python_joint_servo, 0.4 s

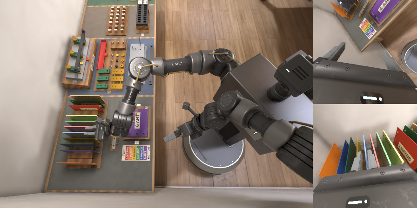R joints 97 28 -115 77 -55 -58 -15, 779 -379 148, 79 -50 -34, -54 -84 0, 17. L joints 147 -12 -106 117 -55 2 128, 432 -96 285, 59 -19 -78, -79 1 -61, 110. Torso joints 675. Base. Camera 575 22 1063, -18 -34 -92, -85 53 -3
right.servo_j([1.691, 0.495, -2.015, 1.349, -0.962, -1.016, -0.268])
right.gripper.move(0.017)
left.servo_j([2.568, -0.208, -1.846, 2.038, -0.961, 0.033, 2.238])
left.gripper.move(0.110)
torso.move(0.675)
base.move(0.000, 0.000, 0.000)

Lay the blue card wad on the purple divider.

right.servo_j([1.614, 0.472, -2.074, 1.301, -0.837, -1.039, -0.293])
